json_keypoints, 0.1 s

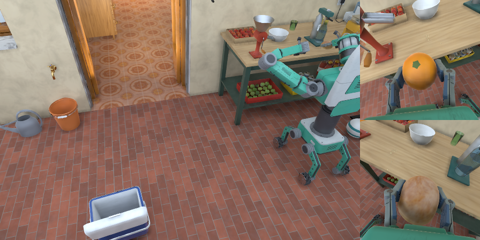R 461 -149 938, 80 23 -56, 27 -96 0, 65. L 452 191 928, 80 -15 -58, -19 -98 0, 63. Base. Camera -1209 1560 1969, 71 -18 -68, -25 -97 -1
{"right": {"points": [365.1, -175.6, 1004.9, 449.3, -107.5, 937.8, 472.4, -189.7, 937.7]}, "left": {"points": [356.1, 209.8, 997.5, 444.3, 150.4, 928.0, 459.9, 232.1, 927.7]}, "base": [0.0, 0.0, 0.000]}

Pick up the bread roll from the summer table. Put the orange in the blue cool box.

{"right": {"points": [343.5, -202.5, 1001.8, 430.3, -139.5, 933.3, 449.0, -222.4, 933.5]}, "left": {"points": [342.4, 208.2, 1001.3, 431.0, 151.5, 932.7, 446.2, 224.2, 932.3]}, "base": [0.0, -0.2, 0.000]}
